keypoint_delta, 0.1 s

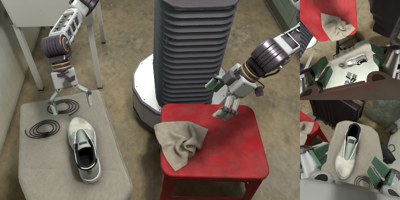R -271 810 637, 20 80 -56, -94 0 -34, 112. L 217 717 594, -52 86 -4, 6 0 -100, 112. Camera 996, 1 76 65, 100 -1 0

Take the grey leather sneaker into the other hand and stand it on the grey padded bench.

done
